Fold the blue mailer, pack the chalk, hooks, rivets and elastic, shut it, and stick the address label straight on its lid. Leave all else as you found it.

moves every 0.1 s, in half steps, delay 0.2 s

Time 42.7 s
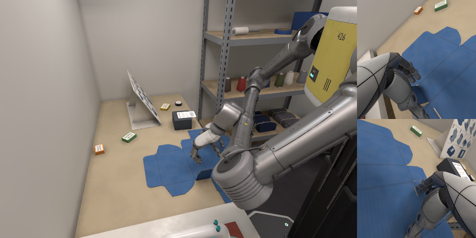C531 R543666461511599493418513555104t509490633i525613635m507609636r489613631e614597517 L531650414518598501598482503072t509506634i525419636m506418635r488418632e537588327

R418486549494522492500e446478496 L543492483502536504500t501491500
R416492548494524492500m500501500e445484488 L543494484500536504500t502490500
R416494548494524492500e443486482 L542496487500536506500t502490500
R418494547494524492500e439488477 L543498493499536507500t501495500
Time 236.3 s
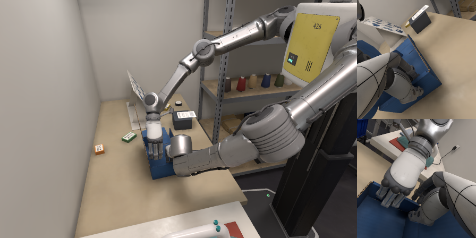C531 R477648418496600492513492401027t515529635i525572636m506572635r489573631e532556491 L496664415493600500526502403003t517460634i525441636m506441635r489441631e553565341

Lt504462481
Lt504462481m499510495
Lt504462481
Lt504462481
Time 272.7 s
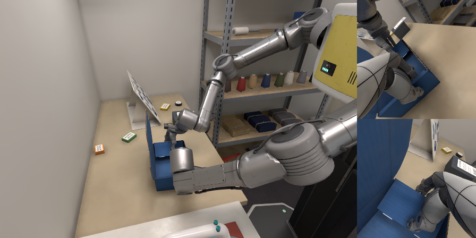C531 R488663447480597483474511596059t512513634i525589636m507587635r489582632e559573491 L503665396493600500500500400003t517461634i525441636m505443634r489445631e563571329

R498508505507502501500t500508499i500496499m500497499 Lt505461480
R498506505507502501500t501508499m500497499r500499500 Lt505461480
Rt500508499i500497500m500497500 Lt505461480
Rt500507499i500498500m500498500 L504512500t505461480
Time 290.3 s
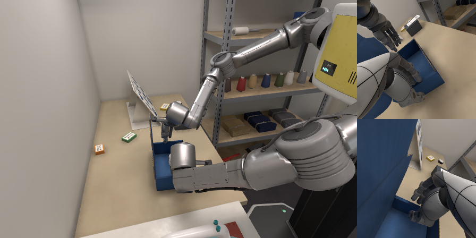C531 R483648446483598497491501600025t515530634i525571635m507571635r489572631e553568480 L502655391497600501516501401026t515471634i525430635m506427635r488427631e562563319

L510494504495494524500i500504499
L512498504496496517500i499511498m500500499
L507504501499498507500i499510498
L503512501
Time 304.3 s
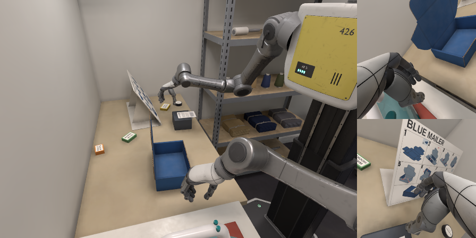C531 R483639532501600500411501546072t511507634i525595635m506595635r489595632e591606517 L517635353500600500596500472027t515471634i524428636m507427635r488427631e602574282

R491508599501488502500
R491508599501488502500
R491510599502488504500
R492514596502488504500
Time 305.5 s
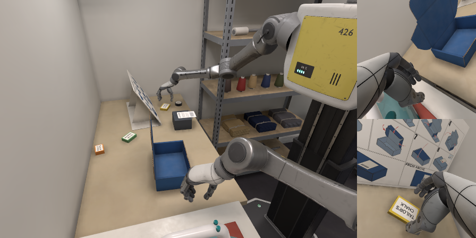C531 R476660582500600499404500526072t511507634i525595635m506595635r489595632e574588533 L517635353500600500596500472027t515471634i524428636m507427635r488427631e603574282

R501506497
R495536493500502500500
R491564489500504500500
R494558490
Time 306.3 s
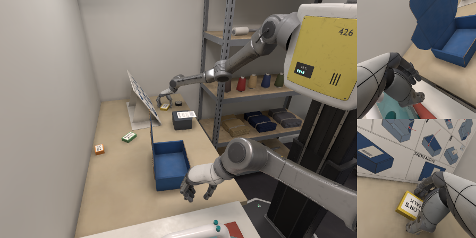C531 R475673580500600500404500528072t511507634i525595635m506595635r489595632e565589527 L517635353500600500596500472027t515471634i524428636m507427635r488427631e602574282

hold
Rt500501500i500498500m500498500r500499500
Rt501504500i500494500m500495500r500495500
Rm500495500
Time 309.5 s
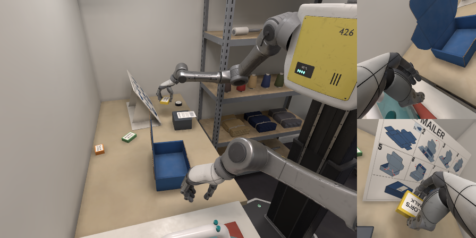C531 R478645549499600501403499525050t513516634i525582636m506582635r489583632e590596529 L517635353500600500596500472027t515471634i524428636m507427635r488427631e602574282

R514496391t501518497
R512496393497496499500t501518497
R514498393498496501500t501518497
R514498393500496500500t501518497
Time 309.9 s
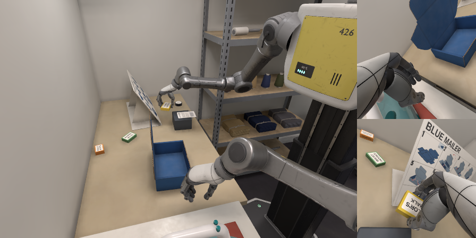C531 R481645525500600501403500523050t513516634i525582636m506582635r489583632e593604521 L517635353500600500596500472027t515471634i524428636m507427635r488427631e602574282

R514498393499496498500t501518497
R512498393497496499500t501518497
R512498393498496501500t501518497
R514498393500496500500t501518497i499489498
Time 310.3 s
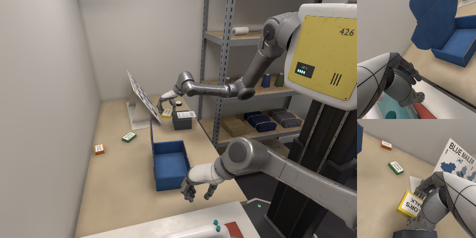C531 R483645505500600501402500521050t513516634i525582636m506582635r489583632e594610511 L517635353500600500596500472027t515471634i524428636m507427635r488427631e602574282

R514498393t501518497
R515498394499496498500t501518497
R513496395t501518497i499490498
R513498395500496500500t501519497
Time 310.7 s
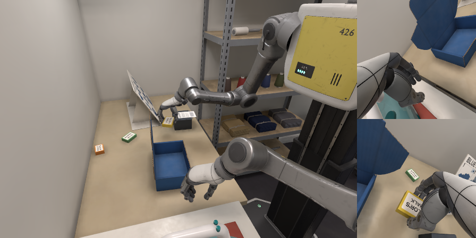C531 R486645478499600500402499519050t513516634i525582635m506582635r489583632e593616499 L517635353500600500596500472027t515471634i524428636m507427635r488427631e602574282

R513498395500496500500t501519497
R513500395t501519497
R513500395498496501500t500519497e479506454
R515500394t500519497e473500472
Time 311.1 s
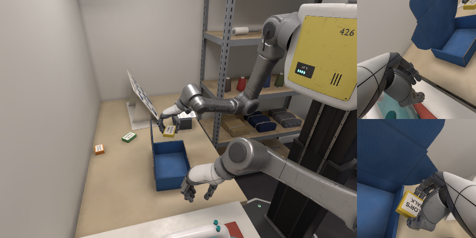C531 R489645455500600501401500516050t513516634i525582635m506582635r489583632e592620485 L517635353500600500596500472027t515471634i524428636m507427635r488427631e602574282

R516504396499496498500t500519497e466498475
R513506395499496498500t500519497e460496475
R512510398497496499500t500519497e453494480
R512518402498496501500t500519497e461494473
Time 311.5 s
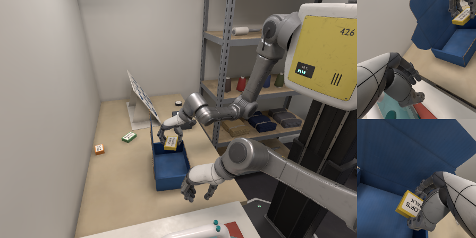C531 R491646431500600501401500514050t513516634i525582635m506582635r489583632e587621477 L517635353500600500596500472027t515471634i524428636m507427635r488427631e602574282

R511540422500496500500t500519497e465494482
R510564444t500519497e478496489
R505586474t500519497e500500494
R502594495t500519497e509502496
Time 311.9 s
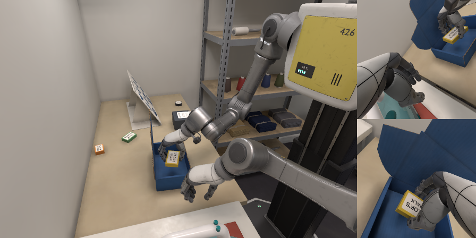C531 R493653411500600501401499511050t513516634i525582635m506582635r489583632e579620472 L517635353500600500596500472027t515471634i524428636m507427635r488427631e602574282

R503574503t500519497e508502499
R504546505t500518497
R502520504t500518497
R501504502t500519497
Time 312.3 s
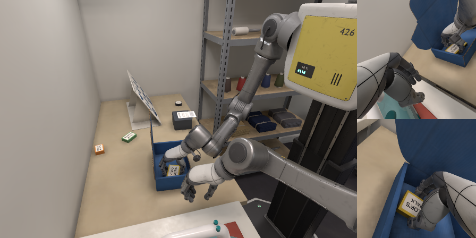C531 R494670409500600501401500511050t513516634i525582635m506582635r489583632e579620471 L517635353500600500596500472027t515471634i524428636m507427635r488427631e602574282

Rt500519497
Rt500519497
Rt500519497
Rt500518497
R502498504t500518497
Rt500519497
R501500502t500519497
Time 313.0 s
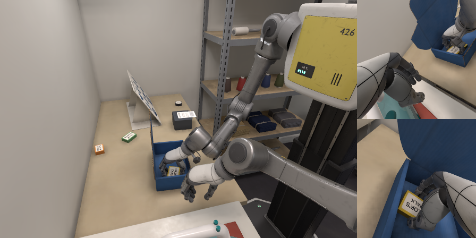C531 R494672409500600500401500511050t513516634i525582635m506582635r489583632e580620471 L517635353500600500596500472027t515471634i524428636m507427635r488427631e602574282

Rt500519497
Rt500518497
Rt500519497
Rt500509499i500495499m500497499r500499500
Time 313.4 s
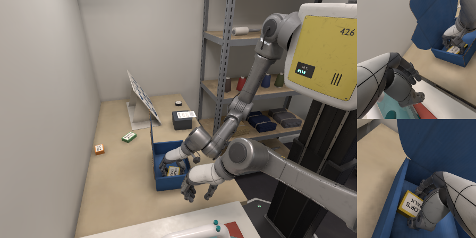C531 R494672410500600500401500511050t513516634i525582635m506582635r489583632e580620471 L517635353500600500596500472027t515471634i524428636m507427635r488427631e602574282

Rt500501500i500499500m500499500r500500501
Rt500499500i500501500m500501500r500501500
hold
Rt500500499i500501500m500501500r500501499
Rt500499500i500501500m500502500r500502500
Rt499496500i500505500m500505500r500506500
Rt499493500i500509500m500509500r500509500
Rt499496500m500507500
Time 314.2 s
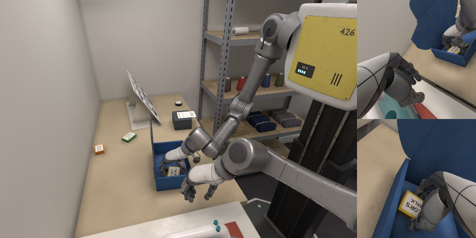C531 R494672410500600500401500511056t512513634i525584635m506585636r489585632e580620471 L517635353500600500596500472027t515471634i524428636m507427635r488427631e602574282

Rt500499500
hold
Rt500501500
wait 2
R503474501
R503430501
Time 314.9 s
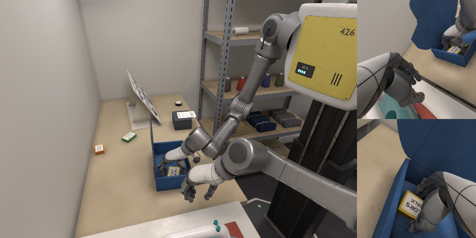C531 R494672410500600500401500511068t512509634i525592635m506593636r489593631e580620471 L517635353500600500596500472027t515471634i524428636m507427635r488427631e602574282

R500402504e484496502
R498396512e476494504
R497412534500504500500e481494512
R491438568500506500500e490494534
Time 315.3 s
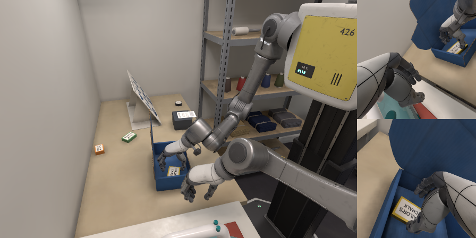C531 R494660410499600500401499511068t512509634i525593635m506593636r489593631e579620472 L517635353500600501596500472027t515471634i524428636m507427635r488427631e602574282

R487462594501508497500e499492550
R485480606501510497500e504490557
R486490607500510500500e509490559
R485494606501510502500e512488560
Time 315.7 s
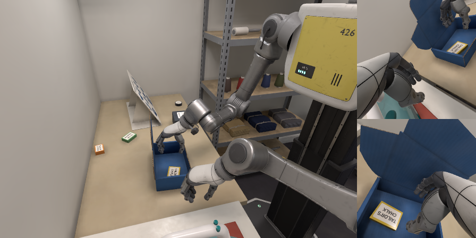C531 R492645423500600500401500515068t512509634i525593635m506593636r489593631e578618480 L517635353500600501596500472027t515471634i524428636m507427635r488427631e602574282

R487496605502510499500
R487496605502510499500
R486496603501510502500
R484496604501510502500
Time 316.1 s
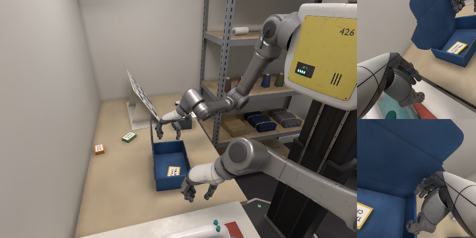C531 R488644446500600500403500522068t512509634i525593635m506593636r489593631e581616493 L517635353500600500596500472027t515471634i524428636m507427635r488427631e602574282

R482496605500510500500e504478552
R477496602500510500500e497476551
R463496595503512501500e485478537
R445496583503512501500
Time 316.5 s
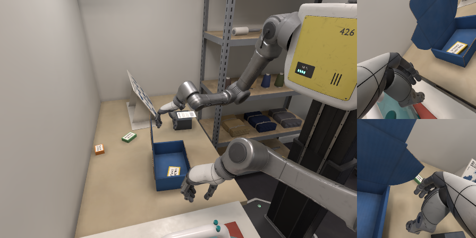C531 R484644469500600499404500530068t512509634i525593635m506593636r489593631e584612505 L517635353500600500596500472027t515471634i524428636m507427635r488427631e602574282

R427498558501512502500
R409500526501512502500
R399498502501512502500
R398498488501510502500
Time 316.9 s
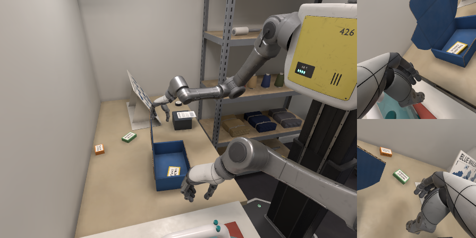C531 R472644488500600500407500538068t512509634i525593635m506593636r489593631e577607510 L517635353500600500596500472027t515471634i524428636m507427635r488427631e602574282

R398500483503510501500
R397500482503510501500e401468443
R401506480501508502500e405462442
R404520483502508504500e410460433
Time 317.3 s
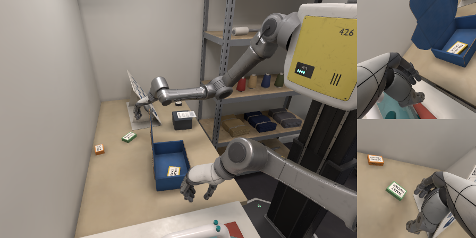C531 R452644488501600499410501545068t512509634i525593635m506593636r489593631e557604500 L517635353500600500596500472027t515471634i524428636m507427635r488427631e602574282

R429544486502506504500
R468574490
R495572493
R505534496
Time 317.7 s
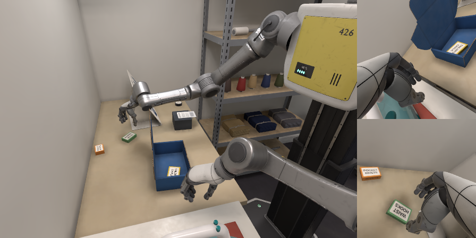C531 R429651485501600500414501551068t512509634i525593635m506593636r489593631e538596487 L517635353500600500596500472027t515471634i524428636m507427635r488427631e602574282

hold
R505498496
hold
hold
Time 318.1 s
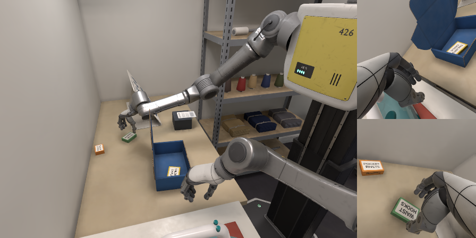C531 R428660484500600500414500551068t512509634i525593635m506593636r489593631e537596483 L517635353500600500596500472027t515471634i524428636m507427635r488427631e603574282

hold
R503496497
R505496496
hold
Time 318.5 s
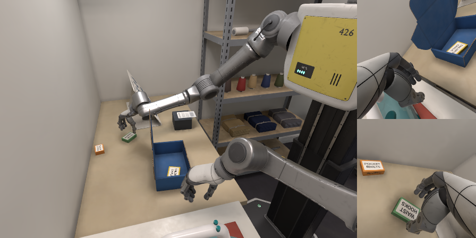C531 R428660484500600500414500551068t512509634i525593635m506593636r489593631e537596483 L517635353500600500596500472027t515471634i524428636m507427635r488427631e602574282

hold
R502498499
R501504497
R497534497
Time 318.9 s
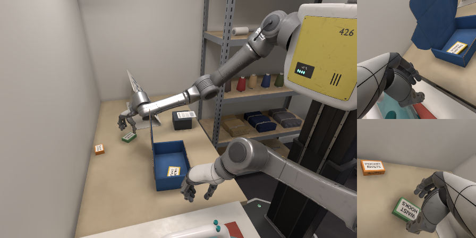C531 R428660484500600500414500551068t512509634i525593635m506593636r489593631e537596483 L517635353500600500596500472027t515471634i524428636m507427635r488427631e602574282

R493562499500502500500
R502564499
R497502499500500500500
L492502501
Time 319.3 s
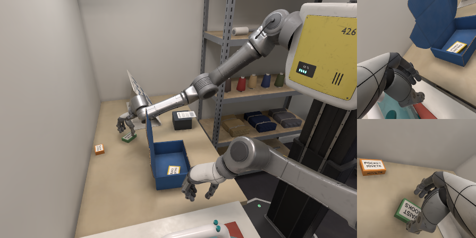C531 R426665483499600499414499551068t512509634i525593635m506593636r489593631e533593478 L518634354500600500596500472027t515471634i524428636m507427635r488427631e602574282

R494502500499500498500
hold
hold
R501498502500500500500
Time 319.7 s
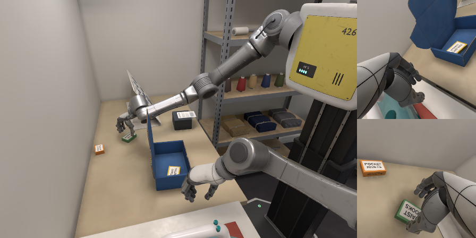C531 R424664483498600499414499551068t512509634i525593635m506593636r489593631e532593477 L517635353500600500596500472027t515471634i524428636m507427635r488427631e602574282

R499490503
R500488504
R499488507
R500488506
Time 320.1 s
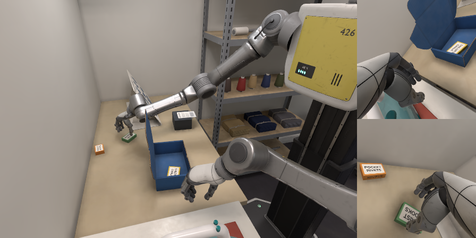C531 R423663483498600499414499551068t512509634i525593635m506593636r489593631e532593478 L517635353500600500596500472027t515471634i524428636m507427635r488427631e602574282

R503490501
hold
hold
R508502499
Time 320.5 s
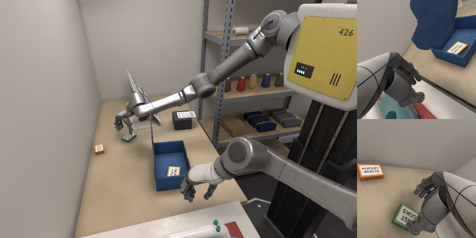C531 R423662484498600499414499551068t512509634i525593635m506593636r489593631e532593479 L517634353500600500596500472027t515471634i524428636m507427635r488427631e602574282

R514508497t499496500i500504500m500504500r500504500
R516510498502500499500t499495500i500506500m500505500r500505500
R516512498
R516514498501500497500i500502500r500502500
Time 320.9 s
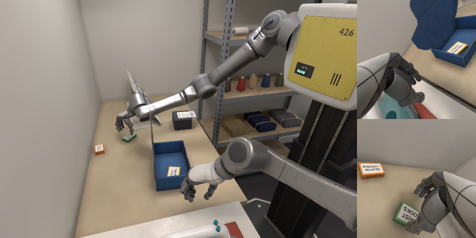C531 R424663484498600499414499551070t512508634i525594635m506594636r489594631e533593479 L517634353500600500596500472027t515471634i524428636m507427635r488427631e602574282

R516516498
R512514497
hold
hold
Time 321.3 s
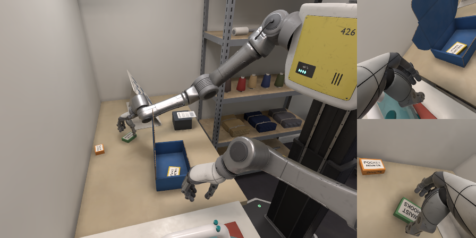C531 R426664484499600500414499552078t511504634i525598635m506598636r489599631e535594479 L518634354500600500596500472027t515471634i524428636m507427635r488427631e602574282

hold
R506484498
R506458500
R503438501
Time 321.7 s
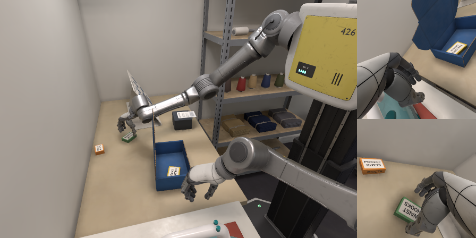C531 R427664484499600500414499552078t511504634i525598635m506598636r489599631e535595479 L517634353500600500596500472027t515471634i524428636m507427635r488427631e602574282

R504436500
R506458500
hold
hold
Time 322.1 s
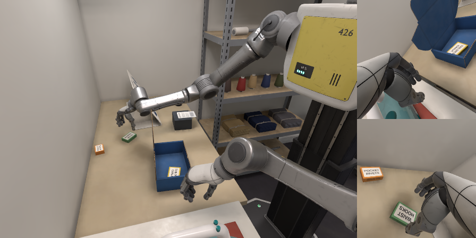C531 R427653483499600500414499551078t511504634i525598635m506598636r489599631e537596484 L517634353500600500596500472027t515471634i524428636m507427635r488427631e602574282

hold
R502498499
hold
R505496502
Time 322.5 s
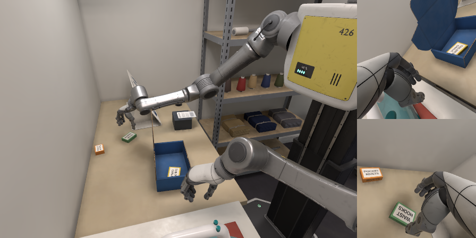C531 R427653483500600500414500551078t511504634i525598635m506598636r489599631e537595484 L517635353500600500596500472027t515471634i524428636m507427635r488427631e602574282

R505496502
hold
R502496499
hold
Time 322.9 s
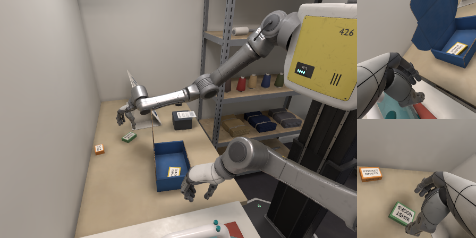C531 R427653484500600500414500551078t511504634i525598635m506598636r489599631e537596484 L517634353500600500596500472027t515471634i524428636m507427635r488427631e602574282

hold
R504514500488500507500
R503532503474498515500
R504538505469498519500
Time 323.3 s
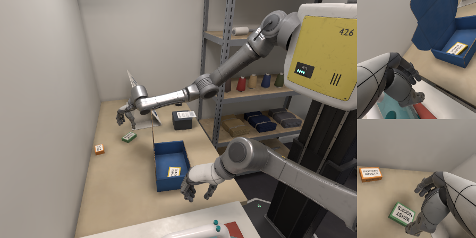C531 R427653484499600499414500551078t511504634i525598635m506598636r489599631e537595484 L517635353500600500596500472027t515471634i524428636m507427635r488427631e602574282

R504538505471500518500
R503550503481500512500
R504562500
R503550497
